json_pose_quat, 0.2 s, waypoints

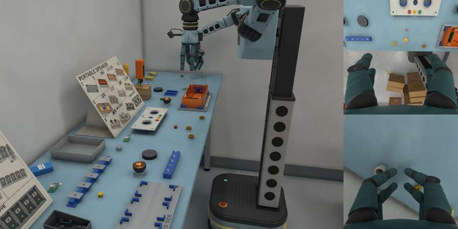R 407 -523 76, 0 1 -100, 73 68 1, 14, tips 19 -15 131, 19 15 131, -19 15 131, -19 -15 131. L 305 360 313, 0 0 -100, 0 -100 0, 112, tips 19 66 131, 19 -66 131, -19 -66 131, -19 66 131. Base. Camera 107 1561 597, 20 -90 -39, -98 -22 -1
{"right": {"position": [0.407, -0.523, 0.076], "rotation": [0.004, -0.398, -0.917, -0.006], "gripper": 0.014, "thumb": [0.019, -0.015, 0.131], "index": [0.019, 0.015, 0.131], "middle": [-0.019, 0.015, 0.131], "ring": [-0.019, -0.015, 0.131]}, "left": {"position": [0.305, 0.360, 0.313], "rotation": [0.000, 1.000, 0.000, -0.001], "gripper": 0.112, "thumb": [0.019, 0.066, 0.131], "index": [0.019, -0.066, 0.131], "middle": [-0.019, -0.066, 0.131], "ring": [-0.019, 0.066, 0.131]}, "base": [0.000, 0.000, 0.000]}

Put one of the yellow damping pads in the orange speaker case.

{"right": {"position": [0.418, -0.569, 0.075], "rotation": [-0.002, -0.446, -0.895, 0.002]}, "left": {"position": [0.305, 0.360, 0.314]}}
